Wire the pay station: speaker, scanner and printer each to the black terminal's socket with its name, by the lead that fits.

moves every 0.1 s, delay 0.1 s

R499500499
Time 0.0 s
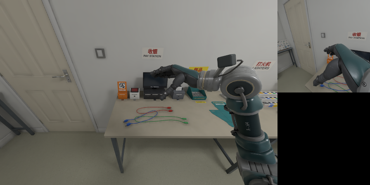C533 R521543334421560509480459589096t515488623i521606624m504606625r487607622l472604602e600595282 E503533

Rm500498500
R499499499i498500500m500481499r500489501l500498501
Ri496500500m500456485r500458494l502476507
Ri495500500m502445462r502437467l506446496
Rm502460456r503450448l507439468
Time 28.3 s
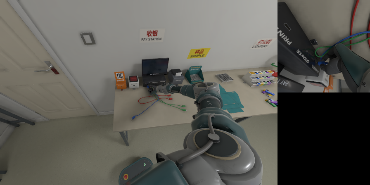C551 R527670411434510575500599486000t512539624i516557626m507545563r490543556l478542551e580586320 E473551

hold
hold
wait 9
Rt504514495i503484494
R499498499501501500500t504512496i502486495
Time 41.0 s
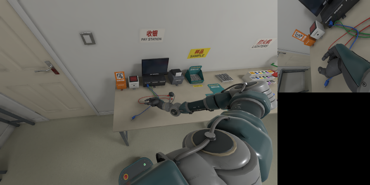C551 R516651352402520500509544589013t515527625i515567626m506543574r490540566l479539559e604569304 E473551

R483506485514482488500
R483507485515482488500e494500508
R483508485514481488500
R482509486514481489500
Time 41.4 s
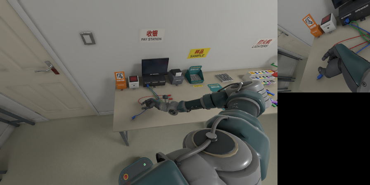C551 R510655345410539480489525596013t515527625i515567626m506543574r490540566l479539559e601570306 E473551

R482510485514481489500
R482510485514481488500
R482509486514482488500
R483509487513484490500
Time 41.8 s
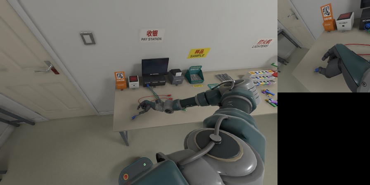C551 R503660339427559466464509593013t515527624i515567626m506543574r490540566l479539559e598572310 E473551

R486508488511486492500
R490506490508490494500
R494503494505494496500
R497501496
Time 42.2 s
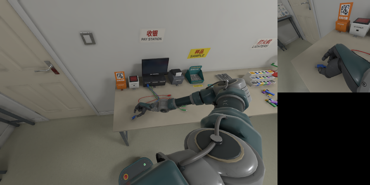C551 R498664335442573463446501584013t515527624i515567626m506543574r490540566l479539559e595574312 E473551

hold
hold
R497503498500497500500
R494507499500494500500
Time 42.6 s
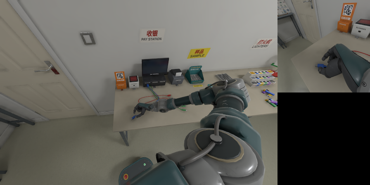C551 R497665334444574463445500583013t515527625i515567626m506543574r490540566l479539559e594575313 E473551

R492512502500491500500
R491516502500488499500
R493515501500489499500
R496513500500493500500
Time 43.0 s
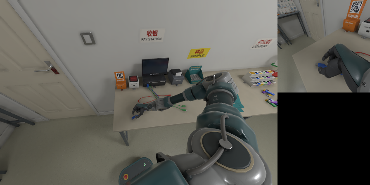C551 R495670335449574456435500576013t515527624i515567626m506543574r490540566l479539559e584573322 E473551

R499513499500497500500
R500514498
R499511498
R499507499
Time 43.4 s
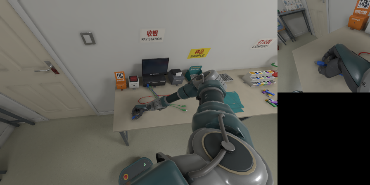C551 R494676335453574452430501571013t515527624i515567626m506543574r490540566l479539559e578575325 E473551

hold
R500502499
Ri499501500
hold
Rt498500500i499502500
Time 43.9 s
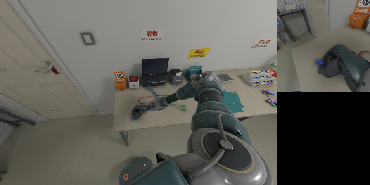C551 R494677336452574452430500571014t516526625i515566625m506543574r490540566l479539559e577576325 E473551

hold
R499501499t498504500i499498500
R499501499501499500500t499506500i500496500
R499500499i500495500
Rt498506500i500495500
Rt498506500i500495500
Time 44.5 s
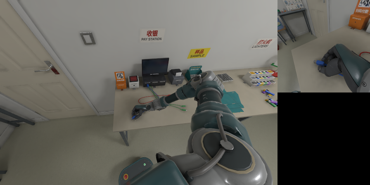C551 R494677336453574452429500570007t517531625i515562626m506543574r490540566l479539559e577576325 E473551

Rt498506500i500495500
Rt499507499i501494500
Rt498504499i500497499
Rt499507497i501493497m500500499r500500499l500500499
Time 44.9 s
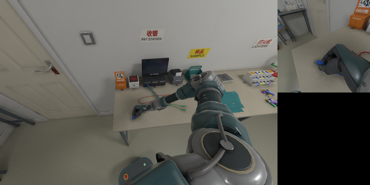C551 R494677336453574452429500570002t517534625i516559626m506543574r490540566l479539559e577576325 E473551

Rt499510496i501491496m501500497r500500497l501500497
hold
Rt499509498i501493498m500500497r500500497l501501497
Rt499506499i501495499m500500497r500500497l501501498
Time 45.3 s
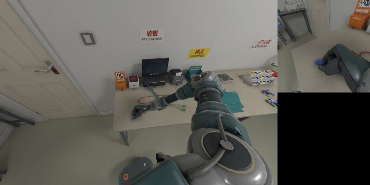C551 R494677336453574452429500570001t517535624i516558625m507544571r490540563l479539557e577576325 E473551

Ri501496499m500500497l500501498
Ri501494498m500500497r500501498
Rt499508497i501492497
Rt500513495i502487495m500500498r500501499l500501499
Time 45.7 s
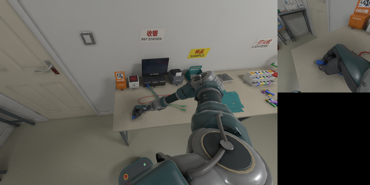C551 R494677336453574452429500570001t517535625i516559626m507544568r490541560l479540554e577576325 E473551

Rt500519493i503482493m500501498r500501498l500501498
R499498499t500513496i502488496m500500497r500501497
R499495499t499510497i501491497m500500497l500501498
R499488499m500501498r500501498
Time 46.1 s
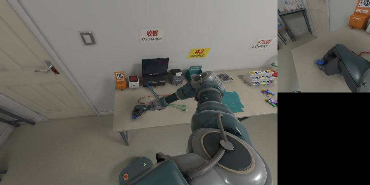C551 R494677336453574452429500570000t516536624i516558625m507544565r490542558l478541552e577576325 E473551

R500481499
R500477499t501510497l500500499
R500477499
R499482498
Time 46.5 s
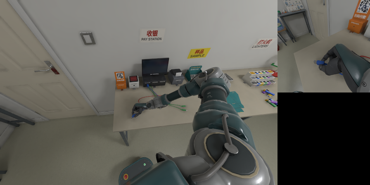C551 R494669336453574453429500571001t516536624i516558625m507545563r490543556l478542551e580571325 E473551

R499488498
hold
hold
hold
